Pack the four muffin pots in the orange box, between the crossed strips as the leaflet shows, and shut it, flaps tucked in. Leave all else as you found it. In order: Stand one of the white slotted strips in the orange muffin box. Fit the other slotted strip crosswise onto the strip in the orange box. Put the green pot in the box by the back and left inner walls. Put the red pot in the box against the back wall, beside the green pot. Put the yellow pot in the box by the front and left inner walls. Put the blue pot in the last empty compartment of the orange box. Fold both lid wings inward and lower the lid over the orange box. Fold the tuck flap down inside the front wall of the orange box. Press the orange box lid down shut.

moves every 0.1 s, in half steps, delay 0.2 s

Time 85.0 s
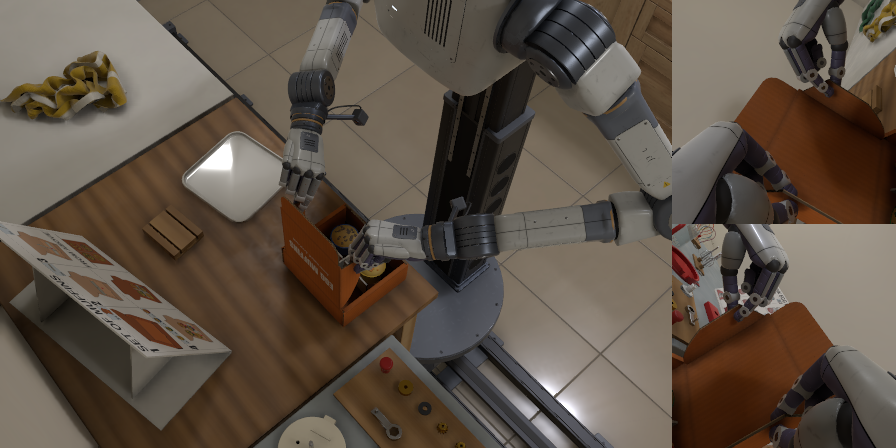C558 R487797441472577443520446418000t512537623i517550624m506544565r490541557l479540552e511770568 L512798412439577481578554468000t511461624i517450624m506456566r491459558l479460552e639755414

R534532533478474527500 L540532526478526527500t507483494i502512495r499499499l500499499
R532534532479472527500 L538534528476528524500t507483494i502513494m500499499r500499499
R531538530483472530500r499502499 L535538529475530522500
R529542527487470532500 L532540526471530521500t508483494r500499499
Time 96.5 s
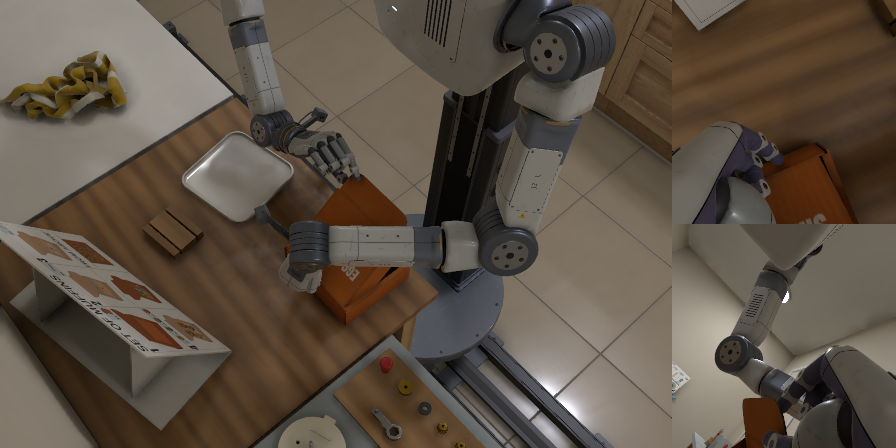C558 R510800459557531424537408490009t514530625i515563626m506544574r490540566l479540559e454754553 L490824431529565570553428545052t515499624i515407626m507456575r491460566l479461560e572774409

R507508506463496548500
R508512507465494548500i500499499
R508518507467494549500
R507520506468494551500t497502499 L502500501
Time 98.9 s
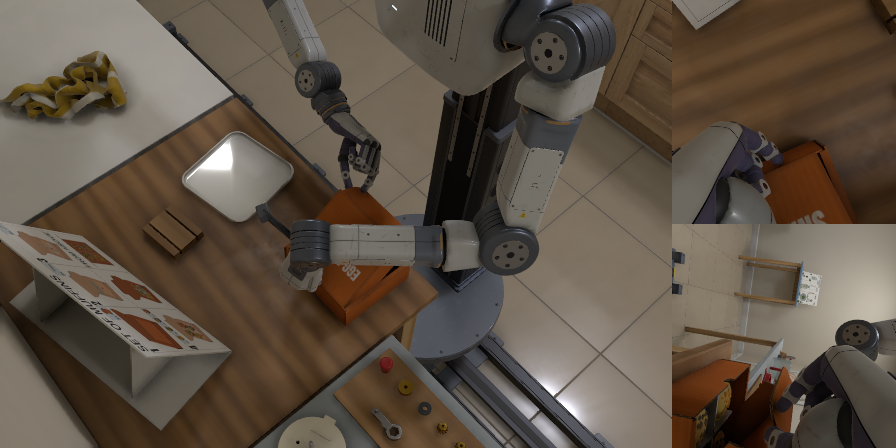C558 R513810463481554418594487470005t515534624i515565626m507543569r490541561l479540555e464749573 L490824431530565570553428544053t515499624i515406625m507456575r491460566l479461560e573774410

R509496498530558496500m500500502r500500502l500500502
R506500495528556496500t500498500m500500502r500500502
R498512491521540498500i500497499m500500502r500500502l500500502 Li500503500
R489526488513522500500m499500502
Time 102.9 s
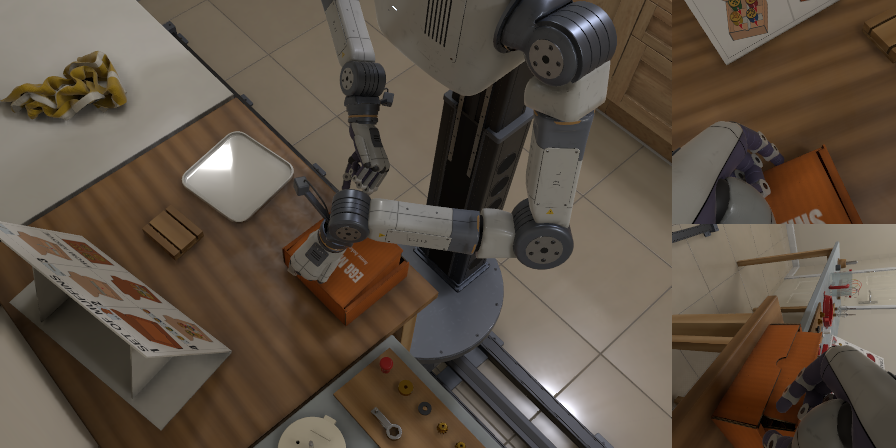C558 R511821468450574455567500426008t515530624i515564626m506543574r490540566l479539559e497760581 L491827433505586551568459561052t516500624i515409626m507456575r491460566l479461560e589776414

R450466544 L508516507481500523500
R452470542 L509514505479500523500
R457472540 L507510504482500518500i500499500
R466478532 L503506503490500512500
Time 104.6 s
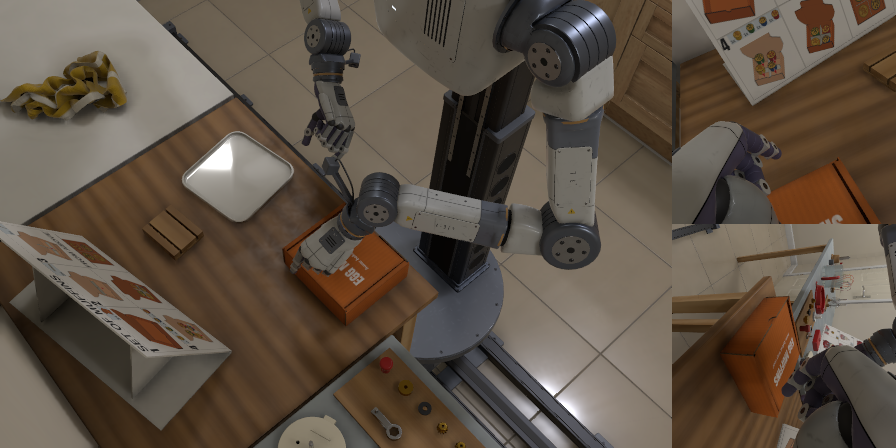C558 R494810484450574455567500426038t515511624i515583625m506543574r490540566l479539559e482739594 L494817428489594532578488562064t514507625i515399625m507456575r491460566l479461560e601774411

L571454444483526509500
L568456447483524508500
L554466458486520506500
L538476471490514505500
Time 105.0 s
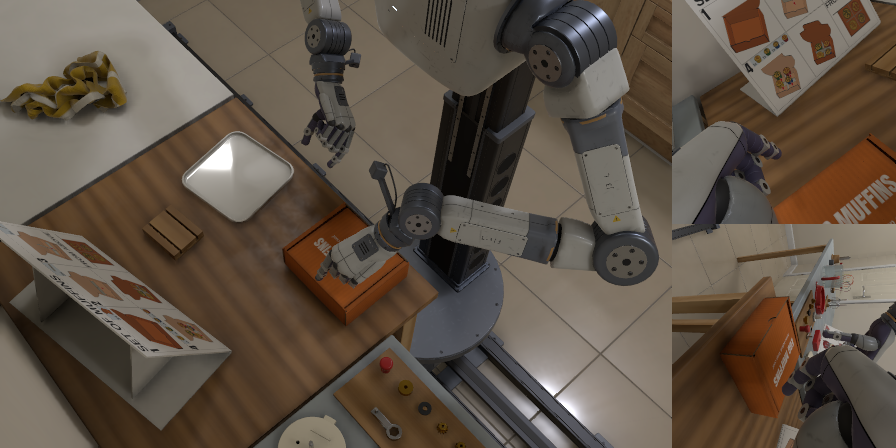C558 R495810483450574455567500426040t515509624i515584625m506543574r490540566l479539559e482739594 L509808416487597523588500548064t515507624i515399625m507456575r491460566l479461560e618761397

L519488485495508503500
hold
hold
hold
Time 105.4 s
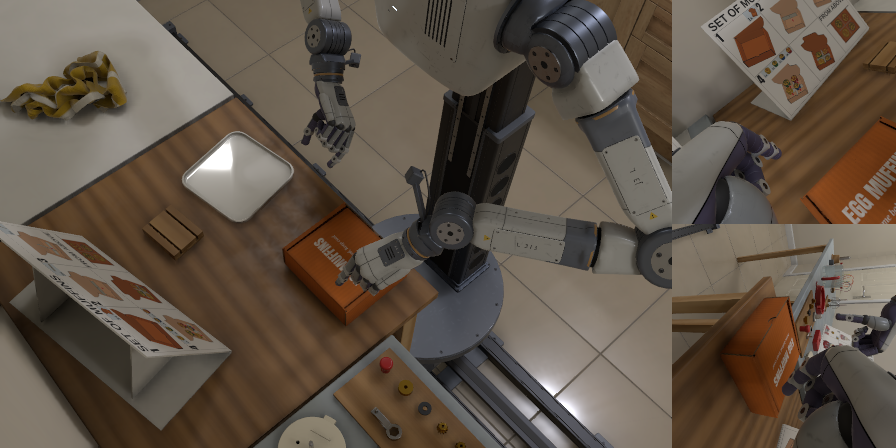C558 R495810483450574455567500426040t515509624i515584625m506543574r490540566l479539559e482739594 L517802409486598517592507538064t515507624i515399625m507456575r491460566l479461560e627749390

hold
hold
hold
hold
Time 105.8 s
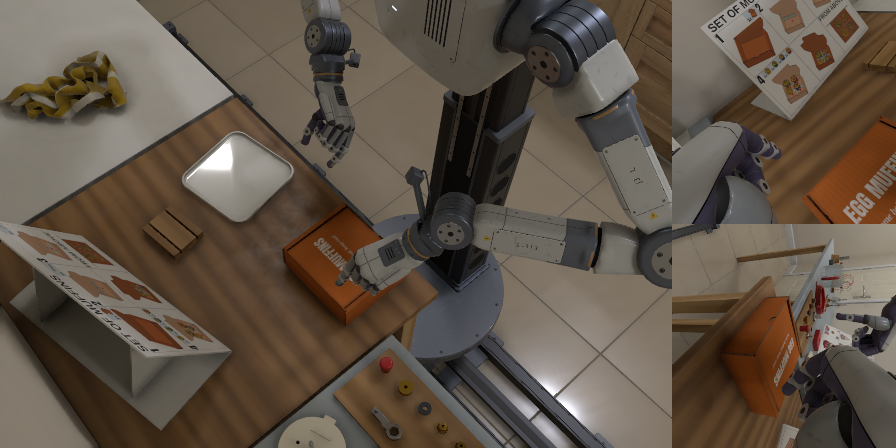C558 R494810483450574455567500426040t515509624i515584625m506543574r490540566l479539559e482739594 L517802409486598517592507538064t515507624i515399625m507456575r491460566l479461560e627749390

hold
hold
hold
hold
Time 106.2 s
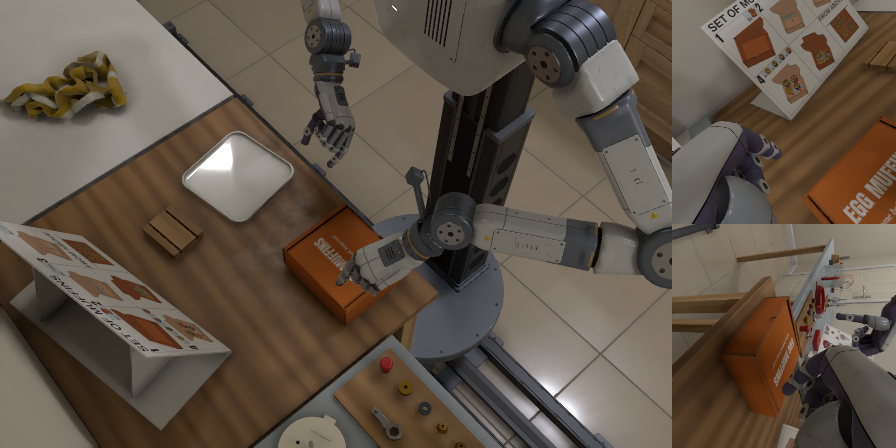C558 R495810483450574455567500426040t515509624i515584625m506543574r490540566l479539559e482739594 L517802409486598517592507538064t515507624i515399625m507456575r491460566l479461560e627749390

hold
hold
hold
hold
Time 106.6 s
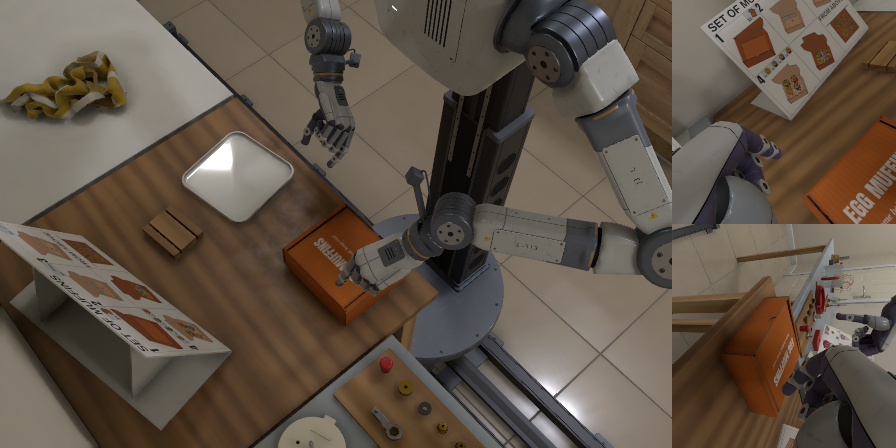C558 R494810483450574455567500426040t515509624i515584625m506543574r490540566l479539559e482739594 L517802409486598517592507538064t515507624i515399625m507456575r491460566l479461560e627749390

done
